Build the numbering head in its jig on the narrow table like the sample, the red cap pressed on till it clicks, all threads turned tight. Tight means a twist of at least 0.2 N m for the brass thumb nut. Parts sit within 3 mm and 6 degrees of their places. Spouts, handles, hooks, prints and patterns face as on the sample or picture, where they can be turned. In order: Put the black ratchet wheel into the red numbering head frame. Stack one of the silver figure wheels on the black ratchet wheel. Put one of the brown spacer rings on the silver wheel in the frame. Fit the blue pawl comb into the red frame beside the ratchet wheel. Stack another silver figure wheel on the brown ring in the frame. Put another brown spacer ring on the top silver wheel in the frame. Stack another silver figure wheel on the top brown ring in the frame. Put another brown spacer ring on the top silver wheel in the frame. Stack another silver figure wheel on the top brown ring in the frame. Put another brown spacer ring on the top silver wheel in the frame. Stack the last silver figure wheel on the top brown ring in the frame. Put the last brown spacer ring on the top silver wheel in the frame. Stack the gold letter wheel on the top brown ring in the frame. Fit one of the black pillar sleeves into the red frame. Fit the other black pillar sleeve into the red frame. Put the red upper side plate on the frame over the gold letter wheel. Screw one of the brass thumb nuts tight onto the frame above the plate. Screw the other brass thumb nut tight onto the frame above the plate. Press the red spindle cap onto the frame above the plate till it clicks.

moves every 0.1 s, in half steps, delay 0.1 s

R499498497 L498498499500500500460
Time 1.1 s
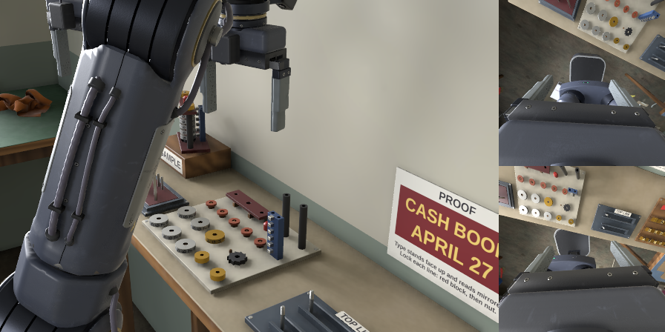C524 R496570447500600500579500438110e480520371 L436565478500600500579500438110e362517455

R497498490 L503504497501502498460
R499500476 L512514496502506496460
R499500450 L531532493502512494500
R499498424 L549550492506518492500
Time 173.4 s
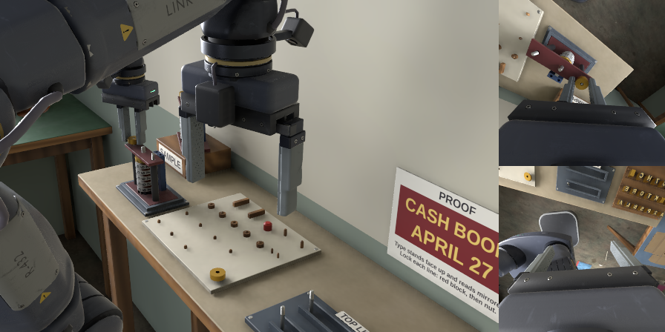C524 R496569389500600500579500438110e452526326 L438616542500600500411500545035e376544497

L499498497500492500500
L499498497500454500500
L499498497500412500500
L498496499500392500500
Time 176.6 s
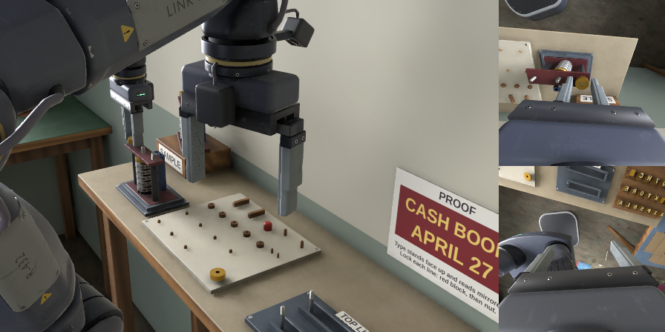C524 R496569389500600500579500438110e452527326 L438616542500600500445500583035e402534477

hold
L498498499500500500466
hold
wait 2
L499500497
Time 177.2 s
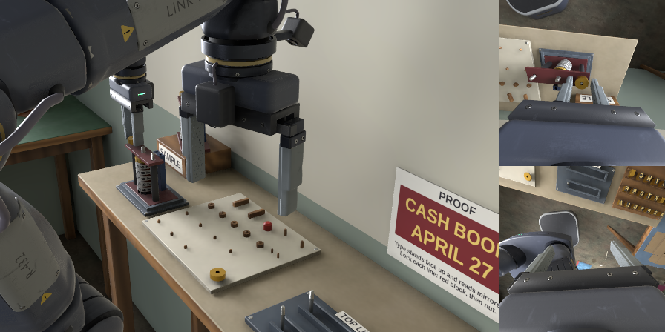C524 R496569389500600500579500438110e452527326 L438616542500600500445500583026e402534477

hold
L498500499500508500500
L498500499500546500500
L498500499500588500500
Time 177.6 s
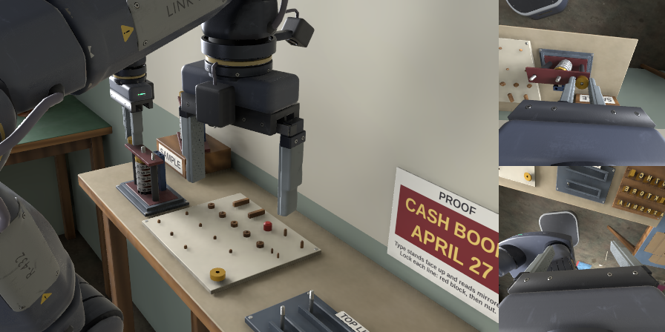C524 R496569389500600500579500438110e452527326 L438616542500600500450500586025e401534477

L498500499500608500500
L498500499500612500500
L498500499500610500500
L498500499501610498500
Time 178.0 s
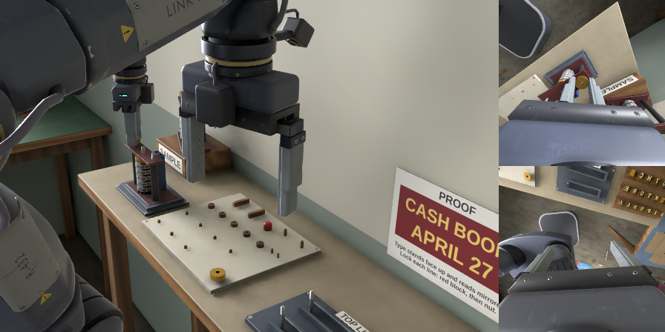C524 R496569389500600500579500438110e452527326 L438616542499600500526500597025e397534480

L498500499500612500500
L498500499500610500500
L498500499498610499500
L498500499498612499500
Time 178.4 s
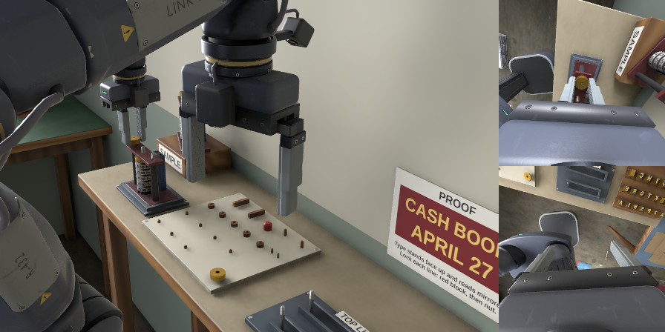C524 R496569389500600500579500438110e452527326 L438616542500600500588500548025e392534483

L498500499500612500500
L498500499500612500500
L498500499500612500500
L500500500500610500500
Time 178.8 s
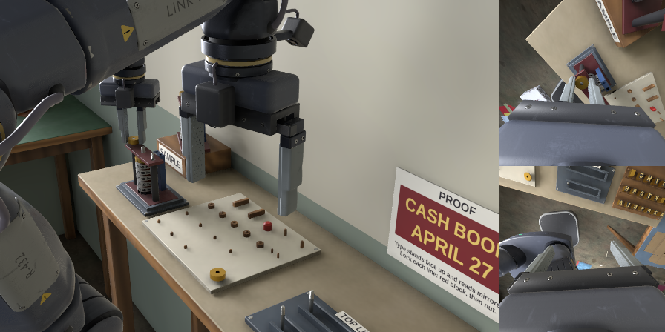C524 R496569389500600500579500438110e452527326 L438616542500600500597500477025e389535486

L500500500500612500500
L500500500500614500500
L499500497500610500500e477510519
L499500497500612500500
